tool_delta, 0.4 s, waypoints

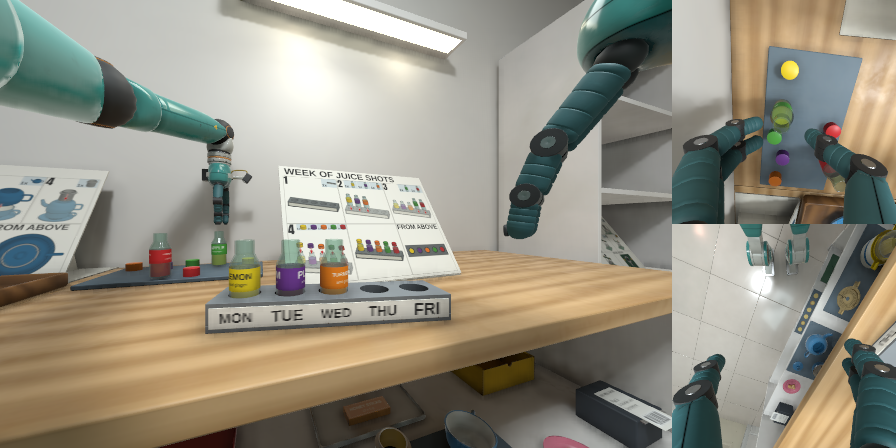R 188 -5 112, 0 100 0, -70 0 72, 126, tips 0 -75 146, 12 74 147, -12 74 147. L -319 -15 616, 0 100 1, 37 0 -93, 45, tips 0 31 145, 12 -31 147, -12 -31 147. Base. Head 46 0. Camera 125, 0 0 100, 100 0 0

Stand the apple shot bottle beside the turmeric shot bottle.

R500500500 L497499528500500500485t500493500i500509500m500507500 B500500500
